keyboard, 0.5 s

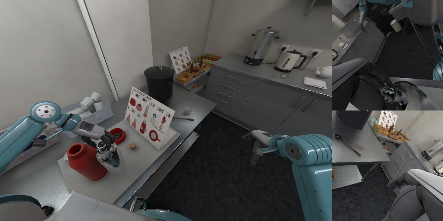R 358 452 242, 0 100 0, 25 0 97, 96, tips 15 -12 123, 21 106 124, 4 106 125. L -275 444 253, 0 100 -1, -100 -1 -8, 37, tips 15 -20 124, 22 -71 125, 4 -72 125. Base. Head 14 43. Camera 739, 0 68 73, 100 0 0

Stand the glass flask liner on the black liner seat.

L> a34 r18 w106 q8 x15
